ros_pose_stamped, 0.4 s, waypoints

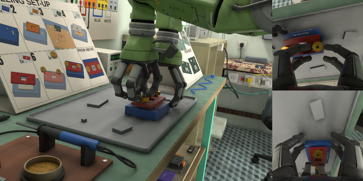R 452 -69 25, 1 14 -99, -100 1 0, 72, tips 18 -44 147, 18 44 146, -18 45 146, -18 -45 146. L 471 34 44, -1 0 -100, 20 98 0, 31, tips 19 23 131, 18 -23 130, -18 -23 131, -18 23 131. Base. Camera 231 619 222, 37 -90 -24, -91 -40 8
right_pose: {position: {x: 0.4518, y: -0.0693, z: 0.0253}, orientation: {x: -0.702, y: 0.709, z: 0.047, w: 0.050}}
right_gripper: {position: 0.0716}
right_thumb: {thumb_x: 0.0184, thumb_y: -0.0437, thumb_z: 0.1467}
right_index: {index_x: 0.0184, index_y: 0.0439, index_z: 0.1464}
right_middle: {middle_x: -0.0184, middle_y: 0.0451, middle_z: 0.1465}
right_ring: {ring_x: -0.0184, ring_y: -0.0448, ring_z: 0.1464}
left_pose: {position: {x: 0.4708, y: 0.0337, z: 0.0436}, orientation: {x: -0.098, y: -0.995, z: 0.000, w: 0.007}}
left_gripper: {position: 0.0308}
left_thumb: {thumb_x: 0.0186, thumb_y: 0.0233, thumb_z: 0.1308}
left_index: {index_x: 0.0184, index_y: -0.0234, index_z: 0.1303}
left_middle: {middle_x: -0.0184, middle_y: -0.0232, middle_z: 0.1310}
left_ring: {ring_x: -0.0184, ring_y: 0.0231, ring_z: 0.1309}
base: {forward: 0.0000, left: 0.0000, turn_left: 0.000}

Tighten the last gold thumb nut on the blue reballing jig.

right_pose: {position: {x: 0.4513, y: -0.0692, z: 0.0257}, orientation: {x: -0.702, y: 0.709, z: 0.046, w: 0.051}}
right_gripper: {position: 0.0720}
right_thumb: {thumb_x: 0.0184, thumb_y: -0.0439, thumb_z: 0.1464}
right_index: {index_x: 0.0184, index_y: 0.0442, index_z: 0.1464}
right_middle: {middle_x: -0.0184, middle_y: 0.0161, middle_z: 0.1415}
right_ring: {ring_x: -0.0184, ring_y: -0.0140, ring_z: 0.1405}
left_pose: {position: {x: 0.4662, y: 0.0493, z: 0.0443}, orientation: {x: 0.358, y: -0.934, z: -0.001, w: -0.001}}
left_gripper: {position: 0.0312}
left_index: {index_x: 0.0184, index_y: -0.0233, index_z: 0.1304}
left_middle: {middle_x: -0.0184, middle_y: -0.0233, middle_z: 0.1309}
left_ring: {ring_x: -0.0184, ring_y: 0.0233, ring_z: 0.1311}
